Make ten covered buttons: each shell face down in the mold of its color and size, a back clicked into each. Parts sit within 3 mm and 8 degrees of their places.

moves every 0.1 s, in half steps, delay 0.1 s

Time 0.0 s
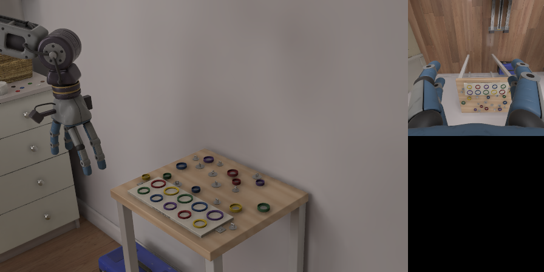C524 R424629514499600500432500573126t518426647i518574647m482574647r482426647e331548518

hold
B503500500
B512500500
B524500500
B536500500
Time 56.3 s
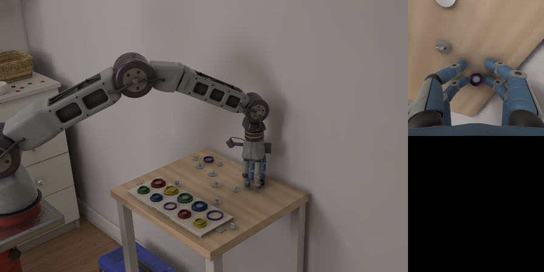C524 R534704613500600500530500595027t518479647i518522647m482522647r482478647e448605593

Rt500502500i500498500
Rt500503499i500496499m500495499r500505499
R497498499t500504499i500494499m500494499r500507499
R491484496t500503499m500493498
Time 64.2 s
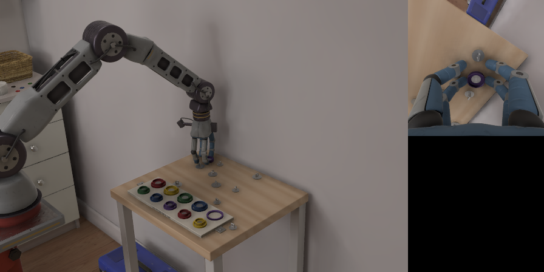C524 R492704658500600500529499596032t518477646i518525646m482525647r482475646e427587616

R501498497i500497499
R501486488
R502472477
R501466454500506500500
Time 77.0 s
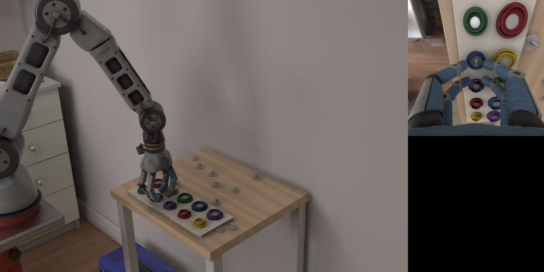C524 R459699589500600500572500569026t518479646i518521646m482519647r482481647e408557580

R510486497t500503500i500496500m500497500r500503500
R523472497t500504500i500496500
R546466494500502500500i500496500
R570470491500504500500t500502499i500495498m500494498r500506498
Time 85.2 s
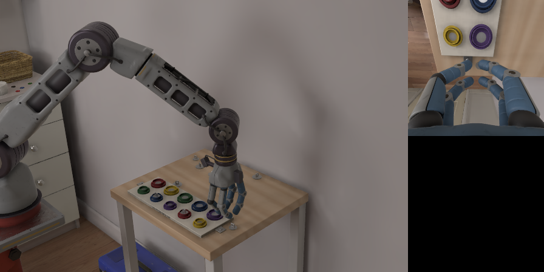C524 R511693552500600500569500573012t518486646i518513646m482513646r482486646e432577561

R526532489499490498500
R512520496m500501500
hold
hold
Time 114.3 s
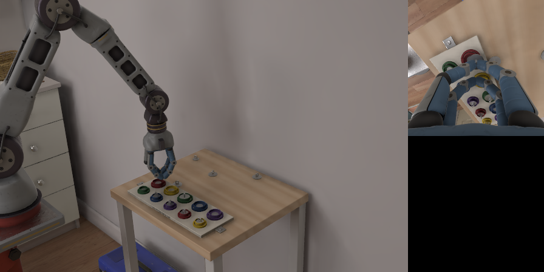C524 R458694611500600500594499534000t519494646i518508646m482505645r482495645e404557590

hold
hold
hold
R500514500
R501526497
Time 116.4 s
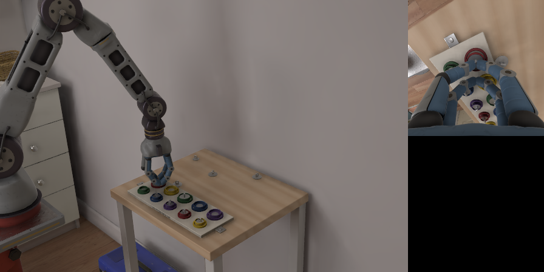C524 R457698610500600500594500534000t519493646i518507646m482505646r482495645e406558590

Ri500500499
Rt500500499i500500499m500500499r500500499
Rt500499499i500501499m500501499r500500499
Rt500496500i500504500m500503500r500497500
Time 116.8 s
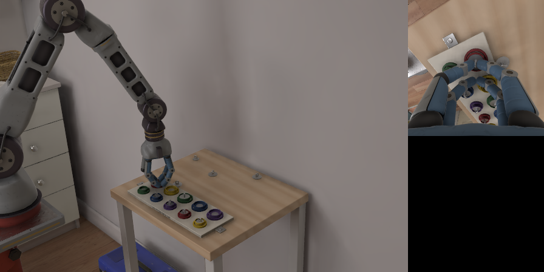C524 R457699610500600500594500534002t519491646i518509646m482507646r482493645e407559591

Rt500496500i500504500m500503500r500497500
Rm500504500r500496500
Rt500499501m500504501r500496501
R501498502t500498501i500502501m500505501r500495501
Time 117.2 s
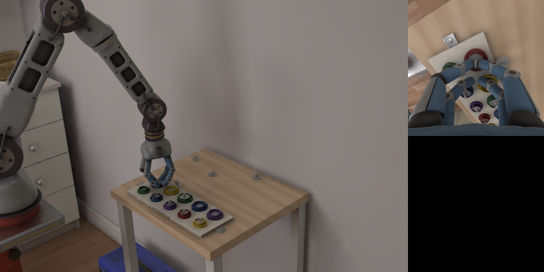C524 R457699610500600500594500534010t519487645i518513646m482511645r482489645e407558591

R507486510i500502501
R514472520500498500500
R527468540500488500500
R537474560500478500500i500501500r500499500
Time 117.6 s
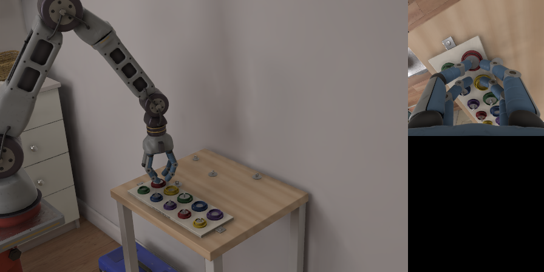C524 R459695613500600500593500536014t519485646i518515647m482515646r482485646e405558591

R547482575500474500500
R553486583500474500500
R555492586500474500500t500499500
R555498586500474500500
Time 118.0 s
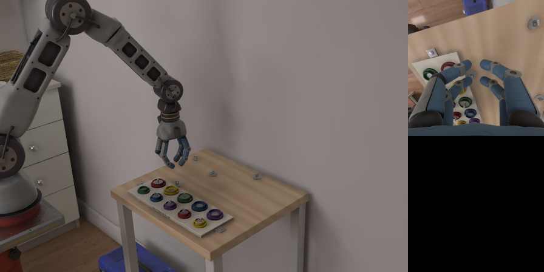C524 R470691630500600500585500553014t519485646i518515647m482515646r482485646e409562598

R555504586502472499500
R554508585502472499500
R553516581500474500500
R549524574500474500500
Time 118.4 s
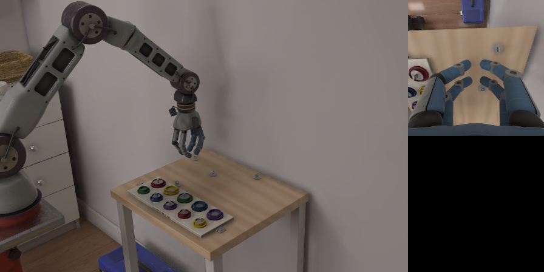C524 R482692648500600500572500569015t519484646i518515647m482515646r482485646e416571608

R534530554502474499500
R522530534502476499500
R510520515502484499500
hold
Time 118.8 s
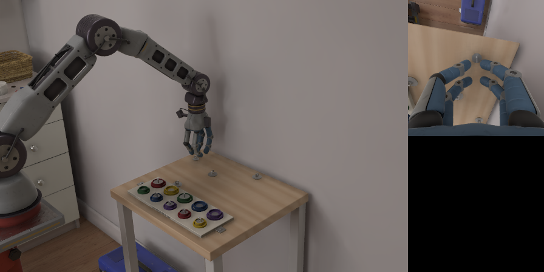C524 R489698659499600500558501581015t519484646i518515647m482515646r482485646e423582616

hold
R500500500
R500502500t500501500i500498500m500499500r500501500
R500518500t500505500i500495500m500495500r500504500
R500532500
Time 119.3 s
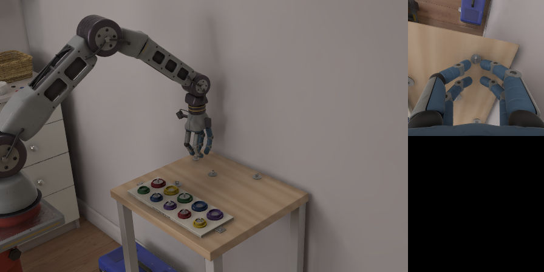C524 R489699659500600500558500582015t519484646i518515647m482515646r482485646e424582616

R500526500t500505500i500495500m500495500r500504500
Rt500505500i500495500m500495500r500504500
Rt500505500i500495500m500495500r500504500
Rt500505500i500495500m500495500r500505500
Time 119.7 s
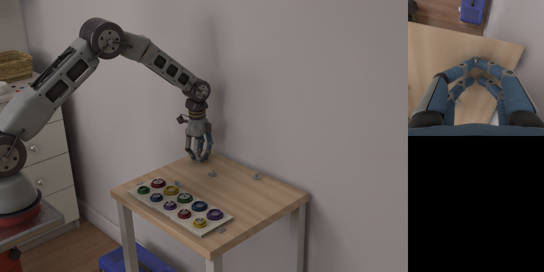C524 R489703659500600500558500582003t519491647i518510647m482509647r482489646e425585617

Rt500499500i500500499r500505500
Rt500502499i500497499m500499500r500501500
Rt500513494i500482491m500484492r500515492
R500498500t500523487i500468481m500470480r500529481
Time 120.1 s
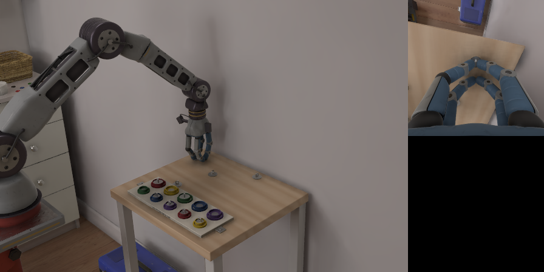C524 R489703659500600500558500582002t519491647i518509647m482506647r482492647e425585617

R495484494t500529481i500460471m500462471r500537472
R489468483t499528482m500464472r500536474
R476460465t499527483m500464473r500535475
R462462448
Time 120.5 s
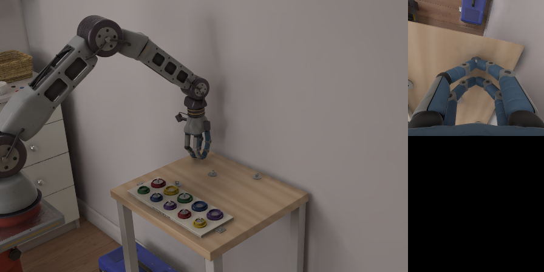C524 R488700657500600500558500582000t519494646i518507647m482504645r482495645e423582615

R451466431
R445474418
R441480416
R441488416
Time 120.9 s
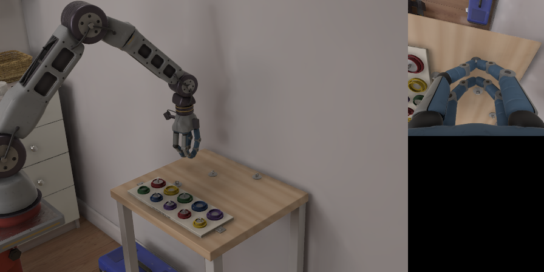C524 R478693643500600501558499582000t518494646i518507647m482504645r482494645e415569606

R441492416
R441496416
R439500416
R441504416498500501500
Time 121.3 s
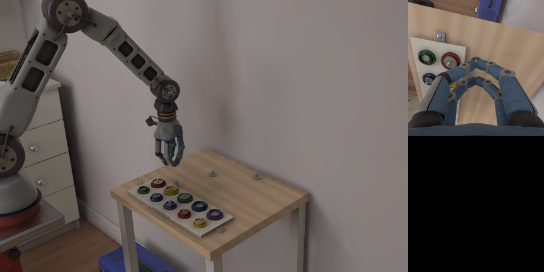C524 R465691624500600501558499582000t518494646i518507647m482504645r482494645e406559595

R443508419
R448514425
R460520444
R474524462
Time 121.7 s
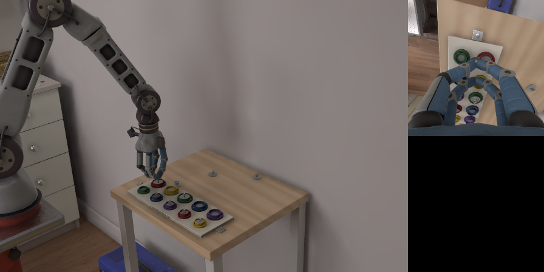C524 R452692607500600501557499582000t518494646i518507647m482504645r482494645e399554587

R486516480
hold
R500500500
hold
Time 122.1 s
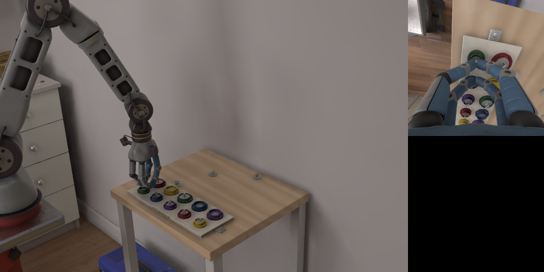C524 R448696601500600500557500582000t518494646i518507647m482504645r482494645e399554585

R500502500
R500514500
R500526500
R500530500
R500526500
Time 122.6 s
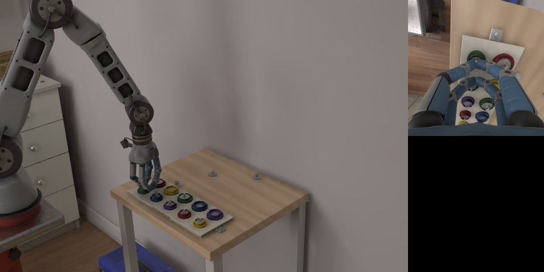C524 R448699601500600500557500582000t518494646i518507647m482504645r482494645e402555586

R500526500
R500528500
hold
R499522498
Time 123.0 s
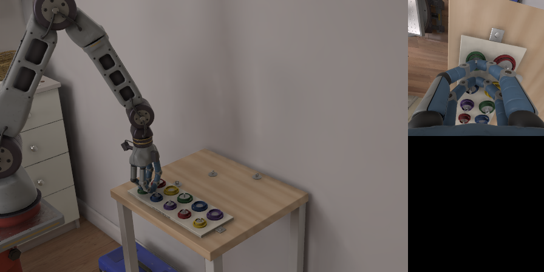C524 R449700602499600501557499582000t518495645i518507645m482504645r482494645e404556586

R499500498
R499478498
R499476498
hold
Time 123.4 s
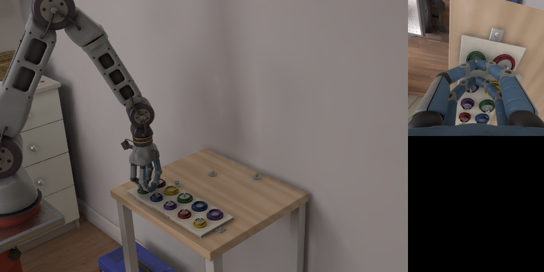C524 R448698601499600501557500582000t518494646i518507646m482504645r482494645e402555586

hold
hold
R501508502t500514493i500478489m500480489r500520490
R499516503t500501500i500499500m500499500r500501500
